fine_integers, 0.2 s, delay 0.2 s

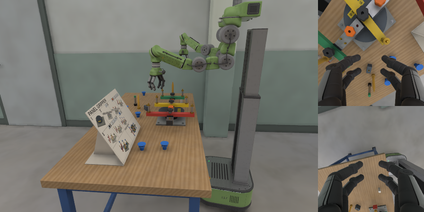R 455 -459 298, 1 0 -100, -100 7 -1, 36, tips 18 -26 146, 18 26 146, -18 26 147, -18 -26 147. L 551 240 216, 1 -1 -100, 58 82 0, 48, tips 18 32 147, 18 -32 147, -18 -32 147, -18 32 147. Base. Camera 167 1608 572, 25 -91 -33, -97 -25 -2
45541,-45885,29817,-21359,22965,-38,3577,1830,-2594,14649,1842,2583,14649,-1842,2576,14671,-1842,-2584,14664,55118,24045,21608,9471,29879,-65,4831,1816,3208,14662,1842,-3224,14680,-1842,-3187,14688,-1842,3205,14668,0,0,0

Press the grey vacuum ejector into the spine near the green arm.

45828,-45814,29729,-21379,22978,-16,3595,1830,-2602,14648,1842,2577,14675,-1842,2563,14671,-1842,-2618,14672,55380,24098,21462,9476,29892,-76,4821,1816,3166,14660,1842,-3184,14676,-1842,-3193,14682,-1842,3164,14663,5961,577,18
